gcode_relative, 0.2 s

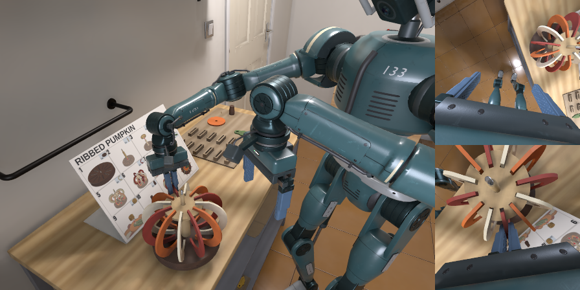R 598 -178 149, -2 18 -98, 100 8 0, 6. L 477 110 327, 0 0 -100, 0 -100 0, 110. Base. Camera 734 462 719, -34 -77 -54, -91 41 -1

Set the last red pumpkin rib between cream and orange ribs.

T1 G91 G1 X-0.5 Y2.5 Z-3.2 A-1.1 B-0.1 C0.1 S0.0
